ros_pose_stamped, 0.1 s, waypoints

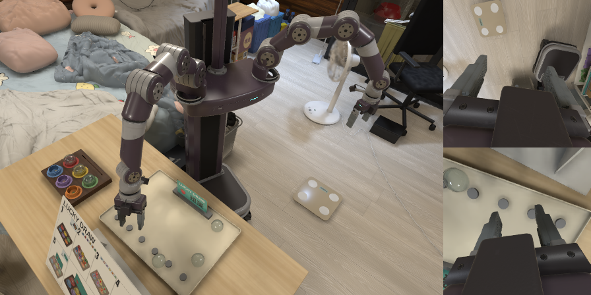R 375 -563 85, 23 -19 -95, -62 -78 0, 56. L 398 503 193, 0 0 -100, 0 -100 0, 94. Base. Camera 933 -576 1023, -58 37 -73, 48 87 7
right_pose: {position: {x: 0.3754, y: -0.5633, z: 0.0853}, orientation: {x: 0.933, y: -0.325, z: 0.143, w: 0.052}}
right_gripper: {position: 0.0562}
left_pose: {position: {x: 0.3981, y: 0.5027, z: 0.1931}, orientation: {x: -1.000, y: 0.000, z: 0.001, w: 0.000}}
left_gripper: {position: 0.0940}
base: {forward: 0.0000, left: 0.0000, turn_left: 0.000}

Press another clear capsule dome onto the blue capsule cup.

right_pose: {position: {x: 0.4082, y: -0.5544, z: 0.0882}, orientation: {x: 0.943, y: -0.283, z: 0.166, w: 0.049}}
left_pose: {position: {x: 0.3980, y: 0.5018, z: 0.1936}, orientation: {x: -1.000, y: 0.000, z: 0.001, w: 0.000}}
base: {forward: -0.0002, left: -0.0002, turn_left: 0.000}
